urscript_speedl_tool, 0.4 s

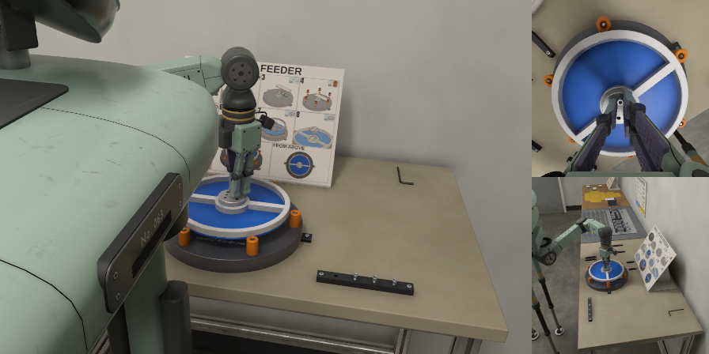R -39 487 913, 0 100 0, 63 0 -77, 9. Base. Camera 589, 2 45 89, 100 -4 0

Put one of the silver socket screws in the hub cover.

speedl(in_tool([0.006, -0.012, 0.002, 0.00, -0.01, 2.13]), a=5)
rq_move(242)
set_base([0.000, 0.000, 0.000])
